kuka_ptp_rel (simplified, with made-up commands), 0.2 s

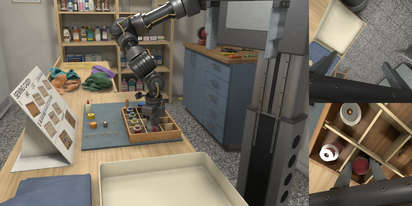R joints 61 40 -107 114 -65 -34 45, 339 -261 34, 0 0 -100, -91 -40 0, 42. L joints 126 27 -119 98 -75 30 156, 538 245 446, 0 0 -100, 0 100 0, 110. Torso joints 878. Base. Camera 928 524 505, -57 -75 -34, -80 60 1

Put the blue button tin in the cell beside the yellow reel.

R: PTP_REL {A1 1.33, A2 0.28, A3 0.22, A4 2.15, A5 -1.95, A6 0.49, A7 2.38}
